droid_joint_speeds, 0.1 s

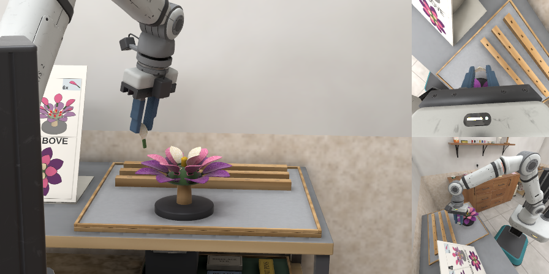R joints 40 31 82 16 63 -76, 566 -352 161, 22 13 -97, 50 -87 0, 25. Torso joints 411. Camera -757 -1 464, 91 -34 -23, -34 -94 1

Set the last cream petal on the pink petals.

[0.08, -0.08, -0.06, -0.33, 0.51, -1.55, 0.81, 0.000]
